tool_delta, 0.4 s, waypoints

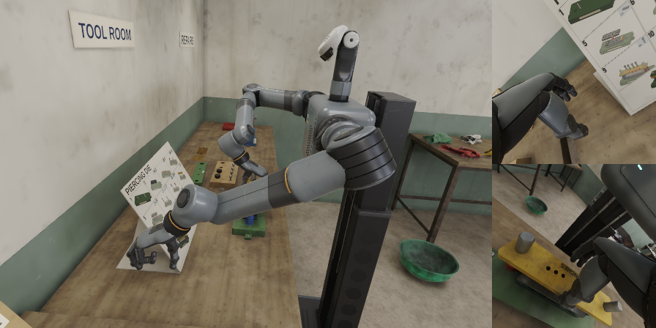R 73 523 1009, 3 100 -4, 100 -4 -5, 69, tips 17 -4 123, 27 82 125, 6 82 125, -13 40 64. L -195 520 576, 0 100 0, 100 0 -6, 65, tips 17 -6 123, 27 -87 125, 6 -87 125, -13 -40 66. Base. Camera 633, 2 38 92, 100 -6 0

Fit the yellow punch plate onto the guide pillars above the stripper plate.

R499502469500500500494t500511500i501505500m500505500r500500503 L500500500t500500500i500500500m500499499r500500500 B500500500
